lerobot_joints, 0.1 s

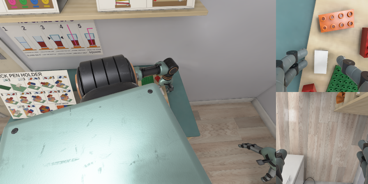R joints 64 -17 2 -6 -67 -67, 623 -43 886, -1 4 -100, 11 99 4, 126, tips 0 -75 146, 12 74 147, -12 74 147. L joints -2 42 86 42 -85 -7, 405 488 856, 0 0 -100, -100 7 0, 54, tips 0 36 148, 12 -35 149, -12 -35 149. Torso joints 831. Base. Head 71 55. Camera 78 70 1581, 18 53 -82, 94 -33 0
{"right_j1.pos": 63.8, "right_j2.pos": -16.9, "right_j3.pos": 2.0, "right_j4.pos": -5.6, "right_j5.pos": -66.6, "right_j6.pos": -66.5, "right_grip.pos": 100, "right_thumb_x.pos": 0.0, "right_thumb_y.pos": -74.9, "right_thumb_z.pos": 145.6, "right_index_x.pos": 11.5, "right_index_y.pos": 73.7, "right_index_z.pos": 146.7, "right_middle_x.pos": -11.5, "right_middle_y.pos": 73.7, "right_middle_z.pos": 146.7, "left_j1.pos": -2.1, "left_j2.pos": 42.1, "left_j3.pos": 86.1, "left_j4.pos": 42.3, "left_j5.pos": -84.9, "left_j6.pos": -6.8, "left_grip.pos": 43, "left_thumb_x.pos": 0.0, "left_thumb_y.pos": 36.1, "left_thumb_z.pos": 147.8, "left_index_x.pos": 11.5, "left_index_y.pos": -34.7, "left_index_z.pos": 148.8, "left_middle_x.pos": -11.5, "left_middle_y.pos": -35.2, "left_middle_z.pos": 149.1, "t1.pos": 831.3, "forward.pos": 0.0, "left.pos": 0.0, "turn_left.pos": 0.0, "pan.pos": 70.8, "tilt.pos": 55.5}

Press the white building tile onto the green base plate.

{"right_j1.pos": 63.8, "right_j2.pos": -16.9, "right_j3.pos": 2.0, "right_j4.pos": -5.5, "right_j5.pos": -66.6, "right_j6.pos": -66.5, "right_grip.pos": 100, "right_thumb_x.pos": 0.0, "right_thumb_y.pos": -74.9, "right_thumb_z.pos": 145.6, "right_index_x.pos": 11.5, "right_index_y.pos": 73.6, "right_index_z.pos": 146.8, "right_middle_x.pos": -11.5, "right_middle_y.pos": 73.6, "right_middle_z.pos": 146.8, "left_j1.pos": -2.1, "left_j2.pos": 42.1, "left_j3.pos": 86.0, "left_j4.pos": 42.3, "left_j5.pos": -84.9, "left_j6.pos": -6.8, "left_grip.pos": 96, "left_thumb_x.pos": 0.0, "left_thumb_y.pos": 74.1, "left_thumb_z.pos": 145.8, "left_index_x.pos": 11.5, "left_index_y.pos": -69.7, "left_index_z.pos": 147.8, "left_middle_x.pos": -11.5, "left_middle_y.pos": -73.2, "left_middle_z.pos": 147.1, "t1.pos": 831.3, "forward.pos": 0.0, "left.pos": 0.0, "turn_left.pos": 0.0, "pan.pos": 70.8, "tilt.pos": 55.5}
